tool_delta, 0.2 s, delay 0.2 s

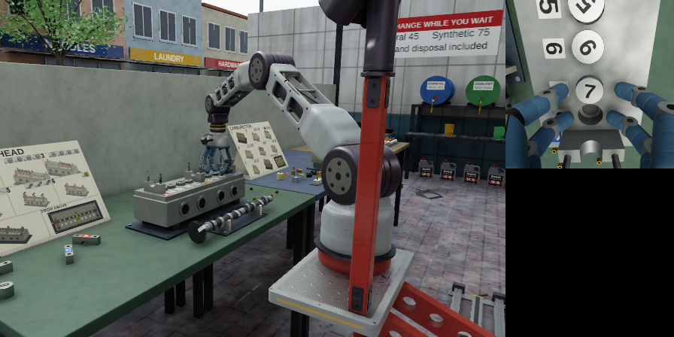R -129 300 1417, 0 100 0, -84 0 54, 50, tips 18 -31 146, 18 35 146, -18 27 146, -18 -27 146. Base. Camera 441, 0 20 98, 100 -2 0

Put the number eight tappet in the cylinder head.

R521499452500500500494t500500500i500495500m500503501r500498501 B500500500
